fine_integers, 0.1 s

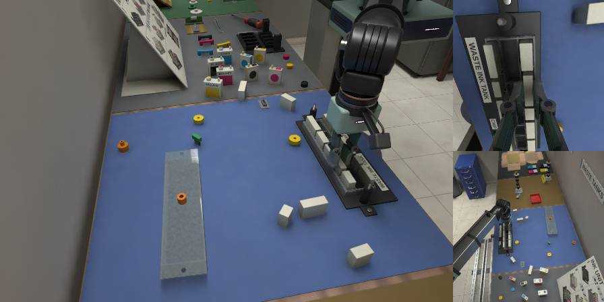R 677 -442 45, 0 0 -100, 0 -100 0, 11. Base. Camera 1093 -734 480, -74 11 -66, 17 98 -2
67668,-44156,4477,31392,-51,1,1123,0,0,0

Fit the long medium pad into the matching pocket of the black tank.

67660,-44166,3993,31381,-56,-6,847,-27,1,-1
